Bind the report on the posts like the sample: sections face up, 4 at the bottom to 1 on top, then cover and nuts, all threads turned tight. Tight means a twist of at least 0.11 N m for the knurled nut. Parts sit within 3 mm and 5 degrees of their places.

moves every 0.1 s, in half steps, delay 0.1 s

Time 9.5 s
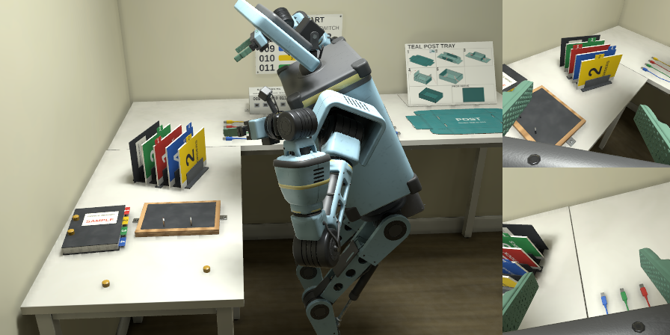C526 R483620757419558505503496600110e581629793 L490627580443533575581505559110e534683524

hold
R502494501e510488496 L500494500e508492497
R502480501499500502500e523464490 L502480501e519476490
R504462500e531440487 L504462500499500502500e525458491
R504448500499500502500e528428490 L504448500e528446490
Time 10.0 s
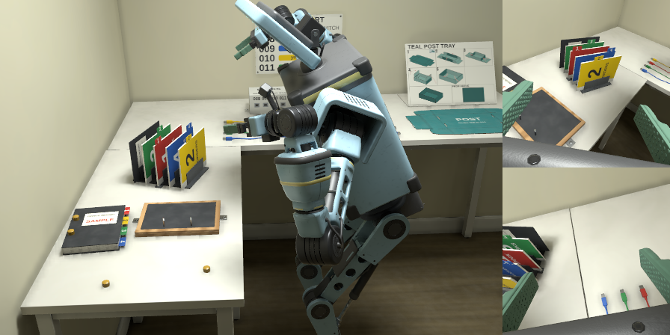C526 R483617757418558505503496600110e583625792 L490624580443533575581505559110e535681523

R504440500e522424494 L503440499501500503500e526436489
R502446501e516432498 L502446501e523442492
R502456501502500501500e513442501 L502456501e520452499
R502458501501500503500e511446505 L502458501499500502500e521454502
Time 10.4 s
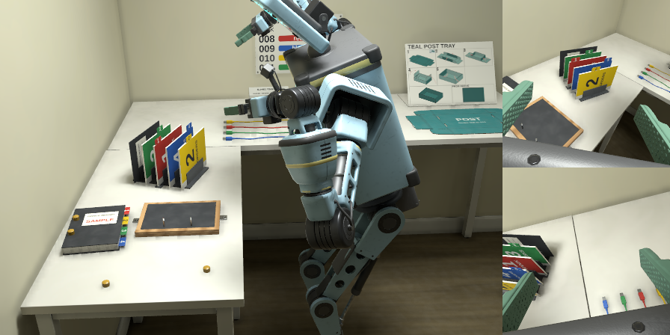C526 R484605757418557505503497600110e588610791 L491611580442532575581506559110e541668520

R500460500e508444506 L501458498e523454503
R498462499e503442508 L498462499e525454502
R496470498501500498500e498444510 L496470500501500498500e529458503
R494484500500500496500e495450511 L494484500500500496500e534468507
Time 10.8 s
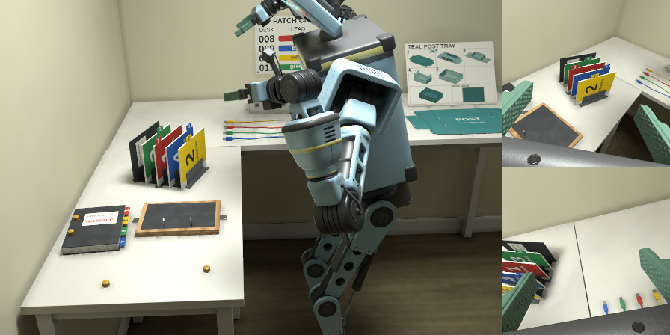C526 R484596757417556505503496600110e589598792 L491603580442532575581507559110e545658520

R491500501500500496500e495468507 L492502499500498496500e527484502
R494508500 Le513496499
L498506499501500498500
hold
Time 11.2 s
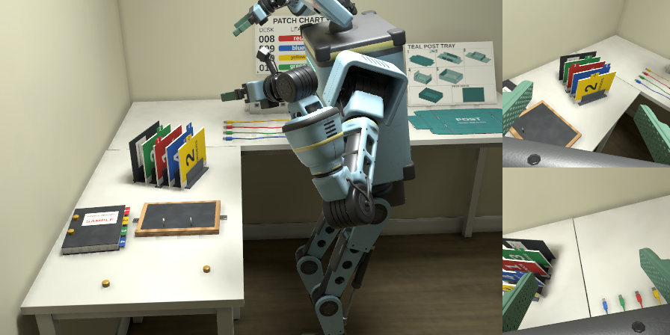C526 R482597757419559505503496600110e588591793 L490603580443533575581505559110e551654521

hold
R502498501 B500499500
B501494498
B502486496
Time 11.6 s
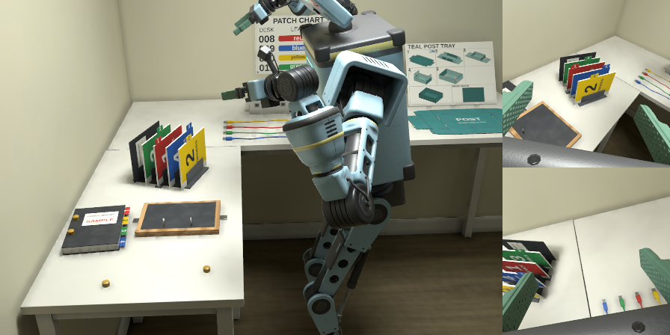C526 R483596757419558505503496600110e588591793 L490603580443533575581505559110e551654521

B503479493
B503476493
B503479493
B502486496
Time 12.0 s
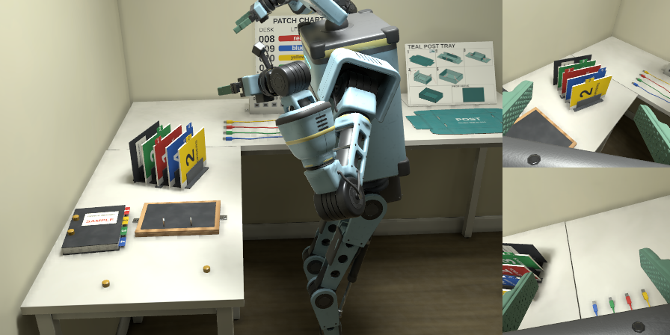C526 R483596768419558506505496600110e590591800 L487602591444533576582505557110e547654529

hold
L501500492
hold
hold
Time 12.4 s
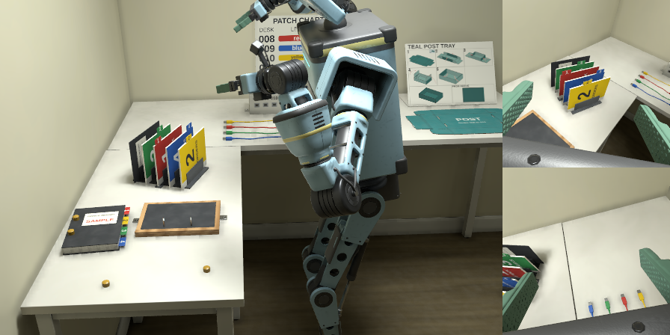C526 R483596770419558507505496600110e590591804 L486602593445533576582505557110e545654533

hold
hold
hold
hold
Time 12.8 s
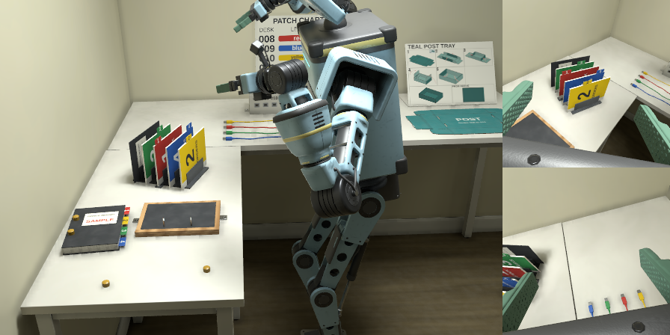C526 R483596770419558507505496600110e590591804 L486602593445533576582505557110e545654533

R492498499499498497479
R481496499498494495464
R467500491497488490500
R458508481498482488474
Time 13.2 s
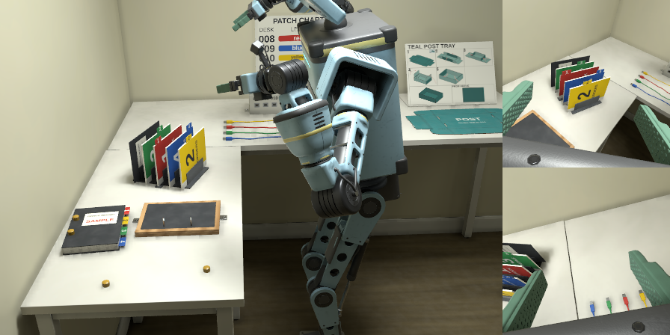C526 R481595770420560504502497600081e587591805 L486602593445533576582505557110e545654533

R453522468499474487500
R452536454499470487490
R454552442499468487500 L500500500
R460560434500466489491
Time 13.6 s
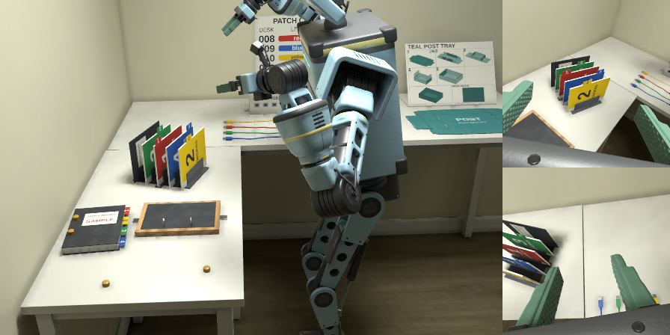C526 R471601762428568488483499598053e569597809 L486602593445533576582505557110e545654533

R464566429501466492500
R467568428500466494492
R469570427500466494500
R469570427502466494496
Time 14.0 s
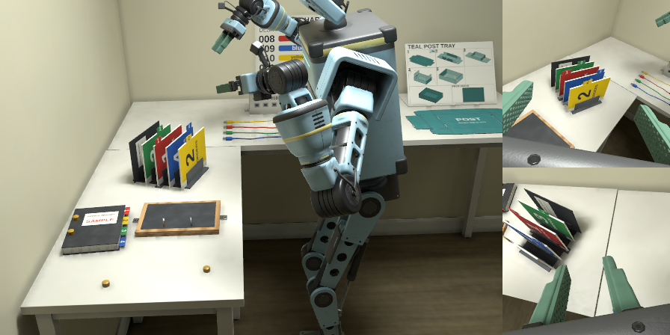C526 R463616747438573471458501591036e549612809 L486602593445533576582505557110e545654533

R469570427504466495500
R469570427504466495500
R471568428504466495500
R471568428504464495500
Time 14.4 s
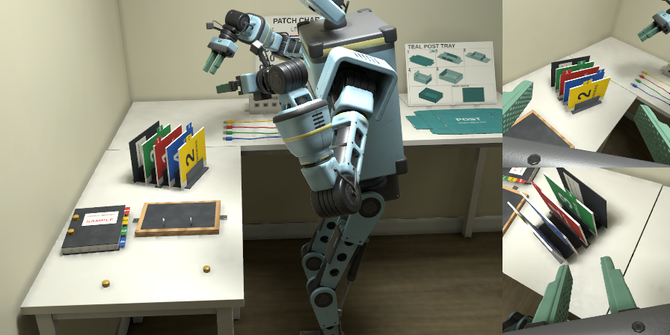C526 R456632731450576459437500577032e533626803 L486602593445533576582505557110e545654533

R470566430503464497500
R470564431505466498500
R468560435506466496500
R468558435506466496500
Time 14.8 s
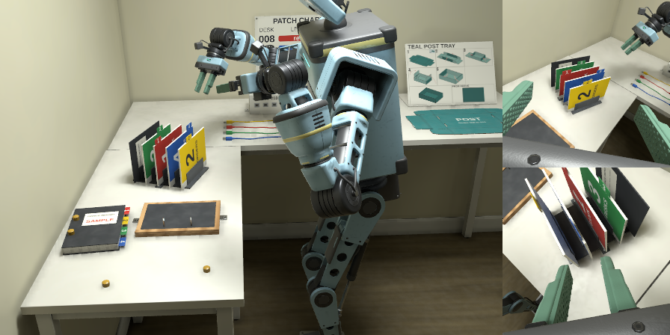C526 R449646716464579450419500558032e520636793 L486602593445533576582505557110e545654533

R469556438505468498500
R470552442505470498500
R476546453504478500500
R481540462504484500500
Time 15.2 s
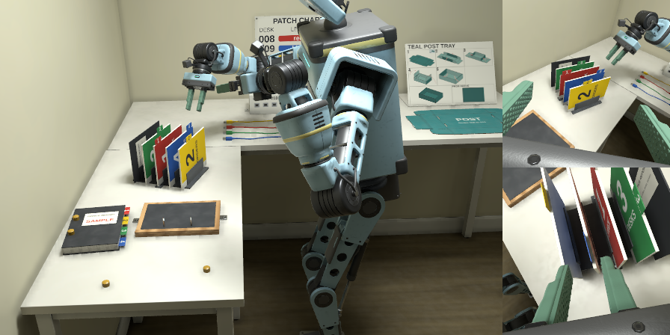C526 R443658703479582447407501537032e509642781 L486602593445533576582505557110e545654533

R489528474
R493518486500498500500
R498510495
hold
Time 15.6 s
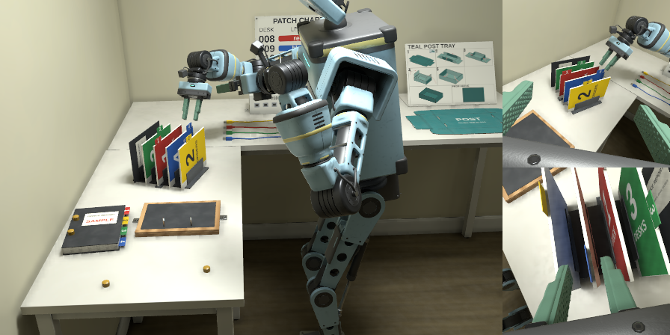C526 R440664698482583447405500533032e505645775 L486602593445533576582505557110e545654533

hold
hold
R497506497
R493516491
R490532481
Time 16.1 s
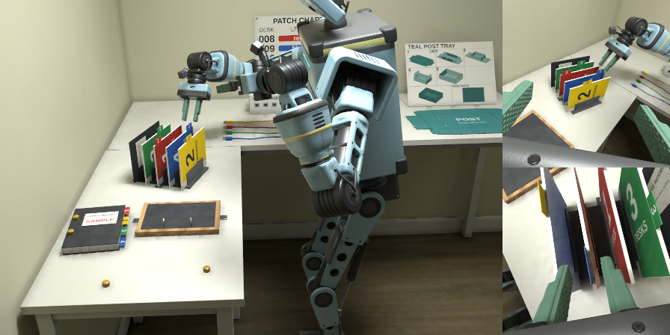C526 R440665697482583447405500533032e505645775 L486602593445533576582505557110e545654533

R486544475
R486548471
R489546469500502500500
R492534477
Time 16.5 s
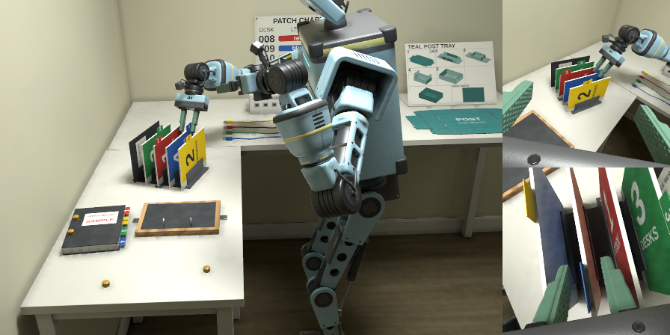C526 R437674692482583447406500533032e504648770 L486602593445533576582505557110e545654533

R496520488
R498508495
hold
hold
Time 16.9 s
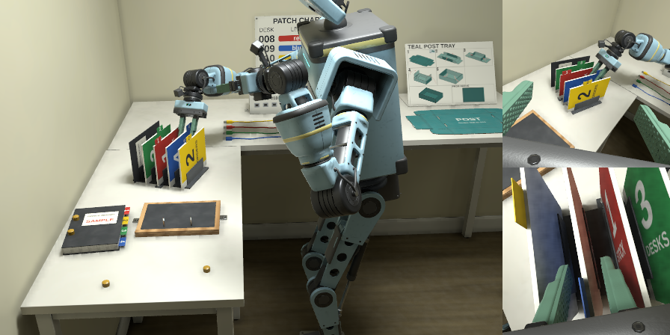C526 R437678689481583447406500533032e504651767 L486602593445533576582505557110e545654533

hold
R500500500500500500468
hold
hold
hold
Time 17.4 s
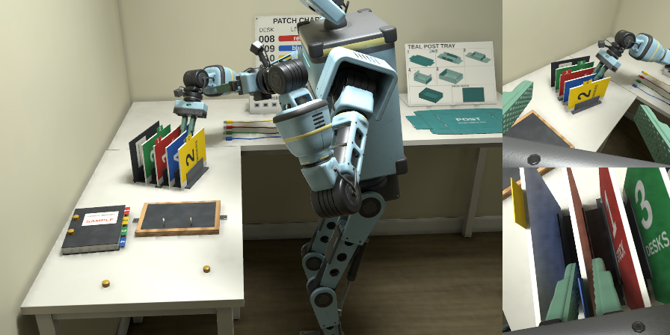C526 R437678689481583447406500533008e504651767 L486602593445533576582505557110e545654533

hold
hold
R500494500
R500484500
R500466500
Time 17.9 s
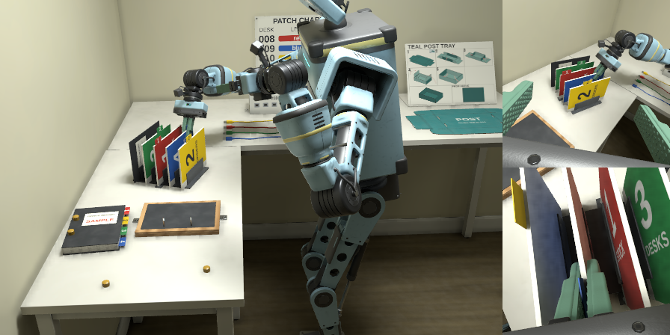C526 R437677689481583447406500533004e503651767 L486602593445533576582505557110e545654533

R500448500
R500432500
R499418497496502500500
R495408491492506499500
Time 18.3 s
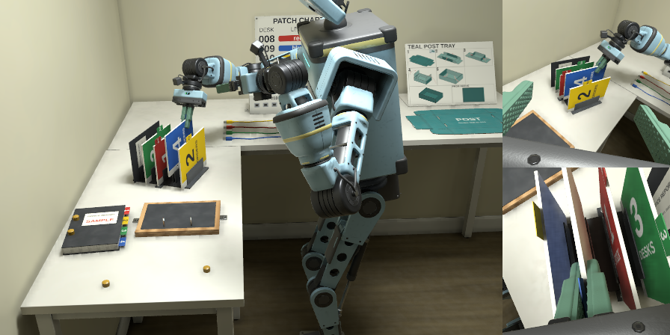C526 R437665689481583447406500534004e501646768 L486602593445533576582505557110e545654533

R492404484488508497500
R490402477483512495500
R489404469477516493500
R491414464473518491500
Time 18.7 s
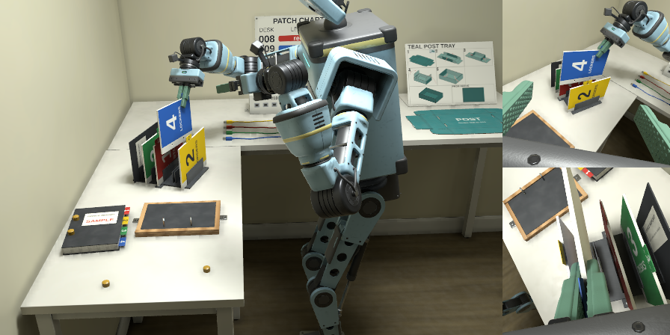C526 R435645685479577440409507540004e496639766 L486602593445533576582505557110e545654533

R496424457471518490500
R503440451470518490500
R509454447470520488500
R515472441471520486500
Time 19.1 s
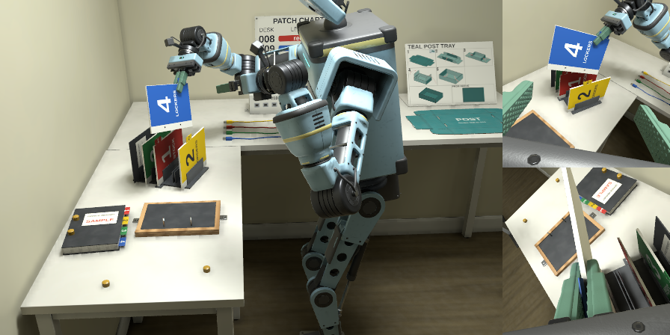C526 R434630676476565428416523549004e493637761 L486602593445533576582505557110e545654533

R519488437471518486500
R522506436469518485500
R526518435472518484500
R530528432473516482500
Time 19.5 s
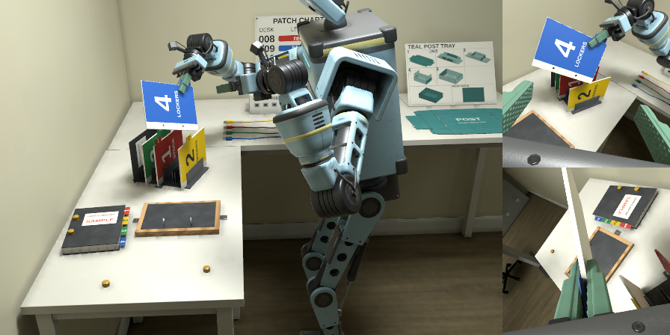C526 R438628662471551419427543553004e493643756 L486602593445533576582505557110e545654533

R531538430473516482500
R530550432473518482500
R530556432473518480500
R527562433473518480500
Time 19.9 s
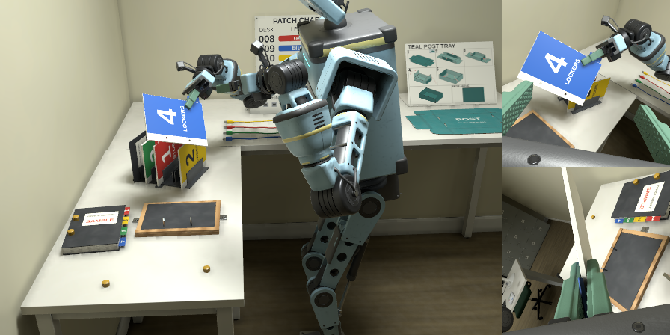C526 R445638648466539414442563552004e498656749 L486602593445533576582505557110e545654533

R525566434476518479500
R524570436476518479500
R519572438476518479500
R513574443477518478500
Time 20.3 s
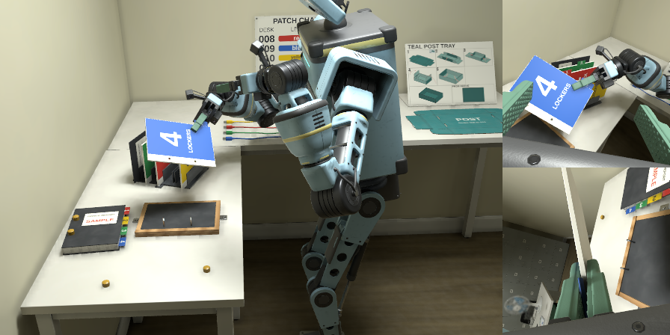C526 R450652634459529413459579545004e509672738 L486602593445533576582505557110e545654533

R509572447478518476500
R503572450478518476500
R497570454479520476500
R493566458480520479500
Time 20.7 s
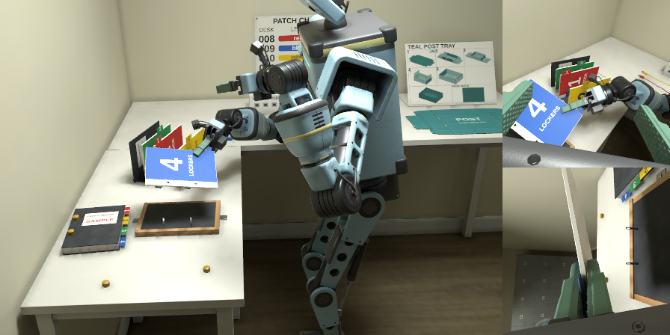C526 R451669622452522415480592535004e524683724 L486602593445533576582505557110e545654533

R491562464482516480500
R491556475487512484500
R492548484492510488500
R496536490494506493500
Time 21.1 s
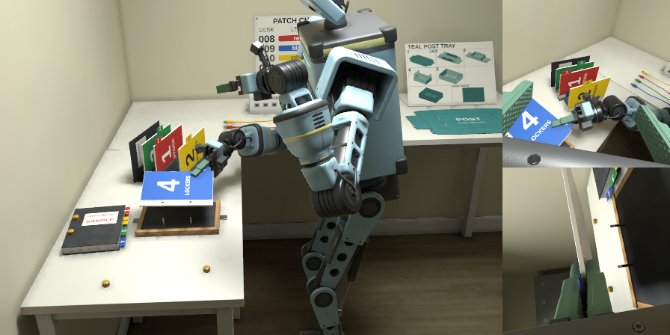C526 R449682615445520419497597526004e533686713 L486602593445533576582505557110e545654533

R498524495
R501512498
R500504500500500500500
hold
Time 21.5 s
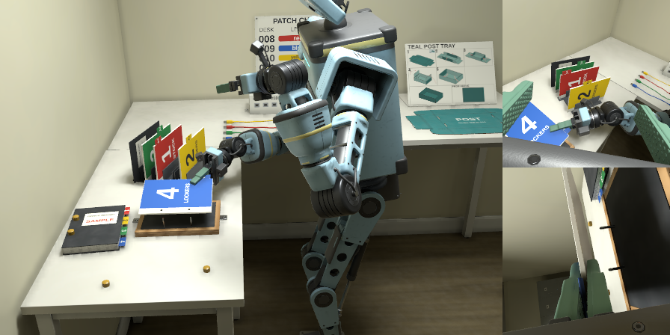C526 R449686614444520419500597524004e535686711 L486602593445533576582505557110e545654533

hold
R500500500
R501504503
R501508503
R501510503
R501510503
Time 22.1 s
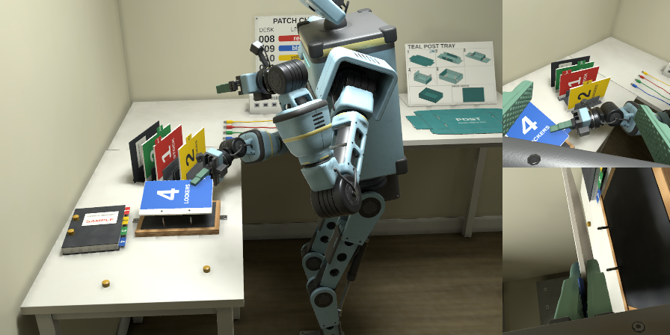C526 R449688615444520419500597524004e535687711 L486602593445533576582505557110e545654533

R501510503
R501512503
R501510503
R501510503
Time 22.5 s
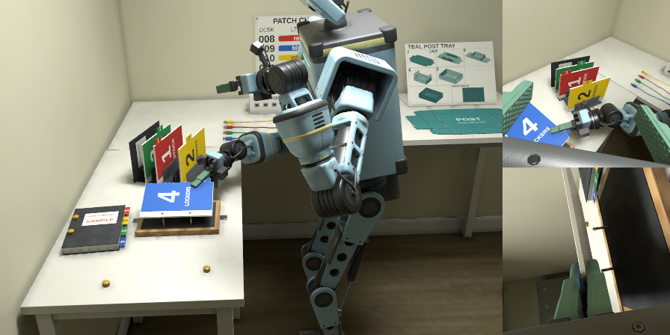C526 R449690615444520419500597524004e535687712 L486602593445533576582505557110e545654533

R501510503
R502512501
R500510500e498500506
R500510500e496500505
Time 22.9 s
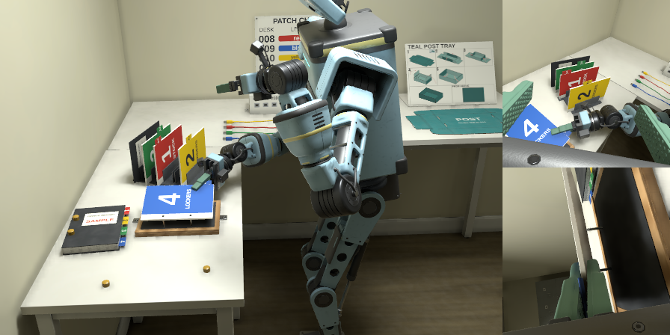C526 R450692615444520419500597525004e535687713 L486602593445533576582505557110e545654533

R500510500e496500505
R500510500e498500504
R500510500e497498503
R500510500e497498503
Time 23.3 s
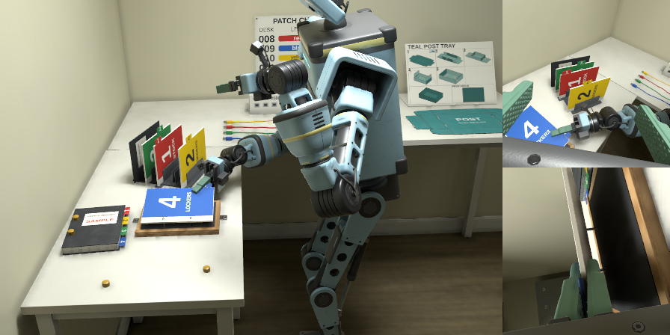C526 R450695615444520419500597524004e535687714 L486602593445533576582505557110e545654533

R500510500e498500504
R500510500e498500504
Re498500504
R500500500
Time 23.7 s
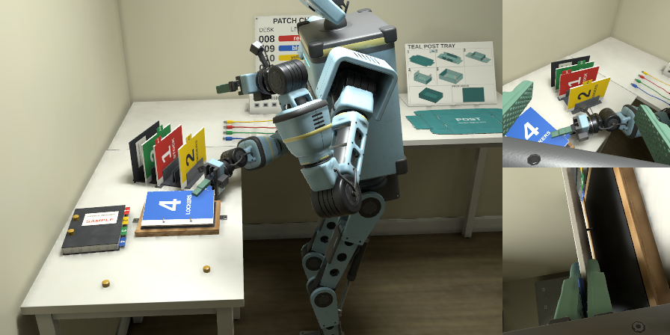C526 R450697615444520419500597524004e534687714 L486602593445533576582505557110e545654533

hold
hold
R500498500500502500540
R500498500500502500540
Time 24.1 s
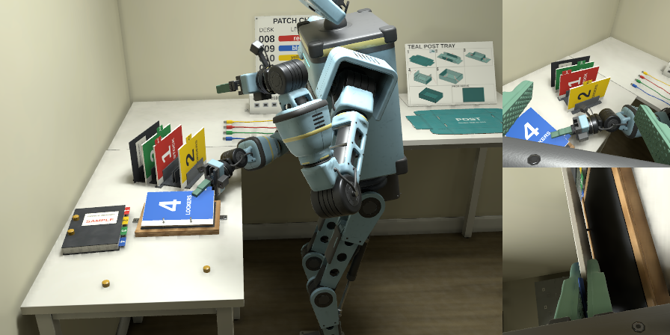C526 R450697615444520419500597524004e534687715 L486602593445533576582505557110e545654533

R501500498500500500535
R500500500
hold
hold
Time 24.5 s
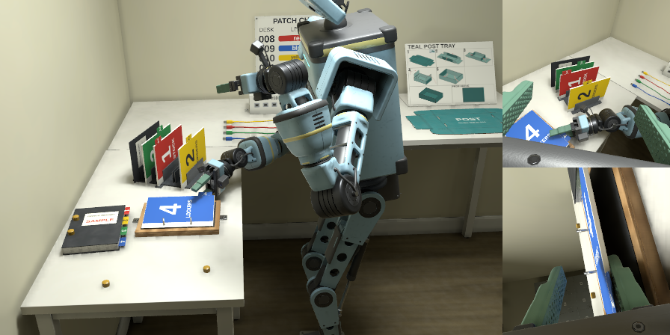C526 R450697615444520420500597525046e535687714 L486602593445533576582505557110e545654533

hold
R503500503
R506500511
R515500521
R521500532
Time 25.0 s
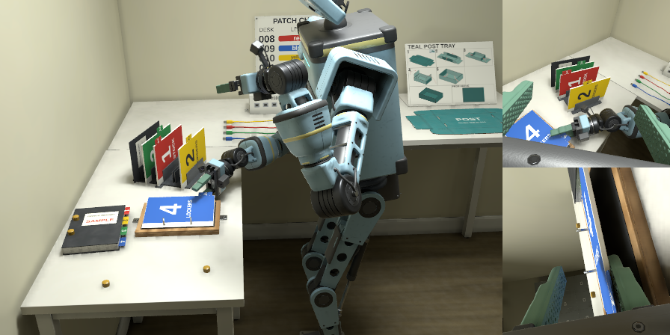C526 R450697616444520420500597525046e536687715 L486602593445533576582505557110e545654533

R528500542e524512542
R532498548
R533492550501496503500
R530484553505494504497
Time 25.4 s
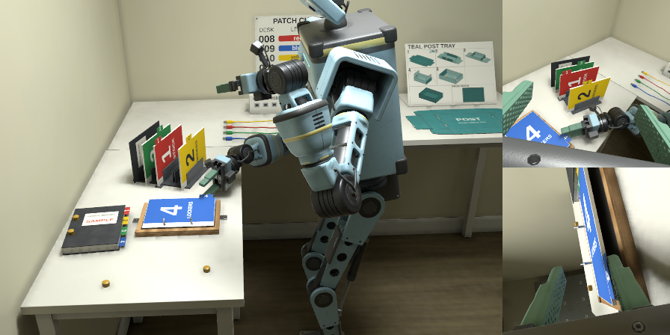C526 R456697625444520420500597525046e541690723 L486602593445533577582505557110e545654533

R525472556511490509497
R520462556516486513500
R515452558520480515500e461478585
R510446560522478515500e445466592
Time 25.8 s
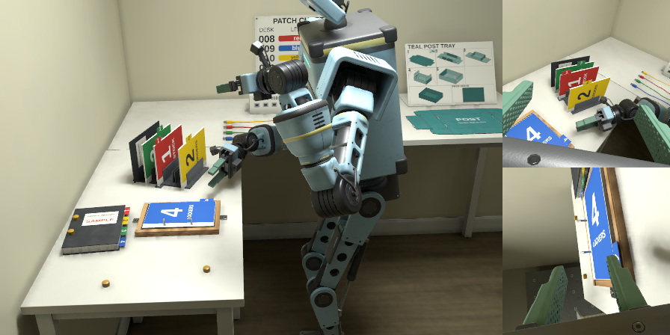C526 R461691637448523418492594532043e543690736 L486602593445533577582505557110e545654533

R505442561523478518500e441454591
R503444562525478519496
R498446564525478519500
R492448566524476516500
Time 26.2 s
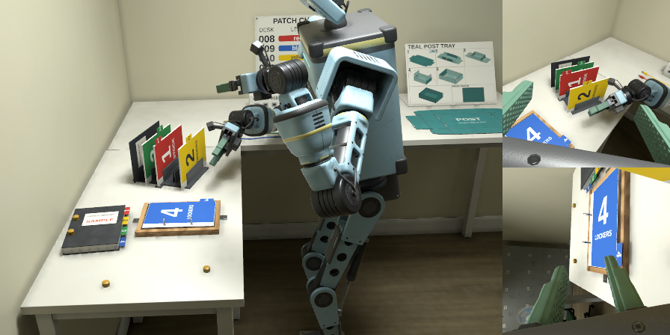C526 R463679650458532415474585545039e532681755 L486602593445533576582505557110e545654533

R486448566523476518500
R479452567525478519496
R473456567525478519500
R466458568523478518500
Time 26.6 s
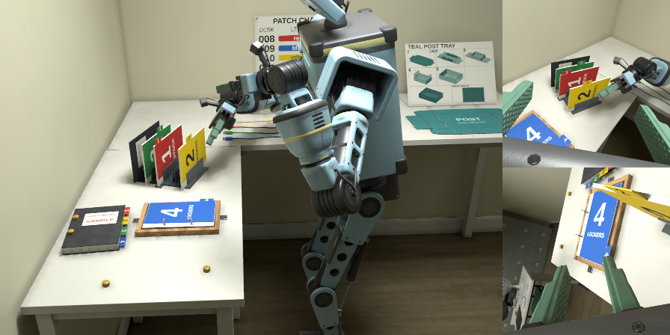C526 R460668664467542416455572553035e521666771 L486602593445533577582505557110e545654533

R459464570523478518500
R453470567525478517496
R446478562525478517500
R440484562525478519500
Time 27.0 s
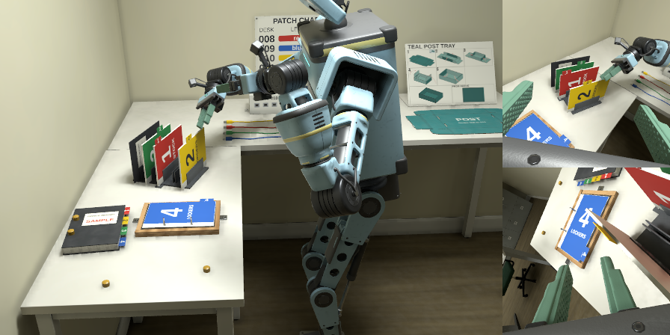C526 R452660679474553419437554556031e515653778 L486602593445533576582505557110e545654533

R442490558525478519500
R441494556525478519500
R440500551525478519500
R441504549525478519500
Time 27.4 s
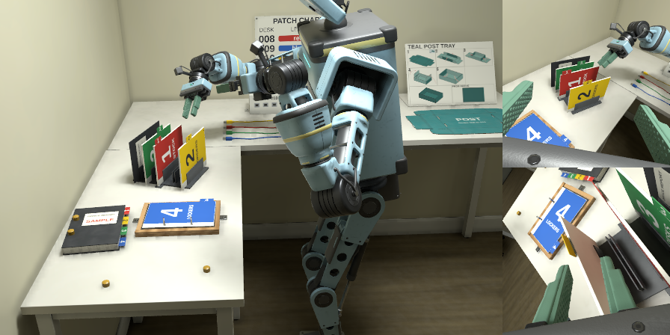C526 R439657692479565426422535552031e508645778 L486602593445533576582505557110e545654533

R444506546525480519500
R446508543525480519500
R451514536524480516500
R456520528522482515500
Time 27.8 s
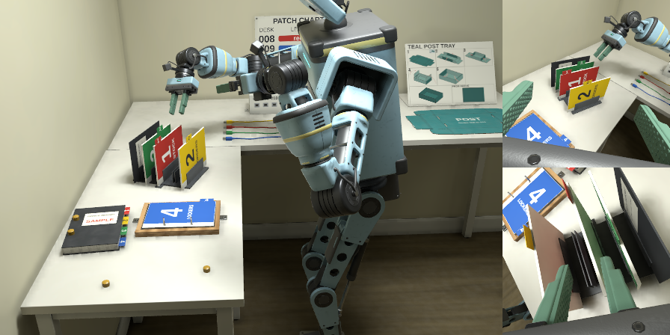C526 R427658702481574436411515543031e502639774 L486602593445533576582505557110e545654533

R463532511518486514500
R468542493513490510500
R474550479507494505500
R481554468
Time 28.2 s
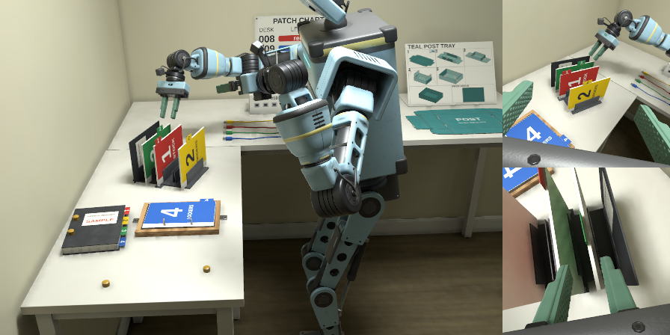C526 R419665704481581444406501534031e497637769 L486602593445533576582505557110e545654533

R488550467502500501500
R492538473
R494526483
R496518490
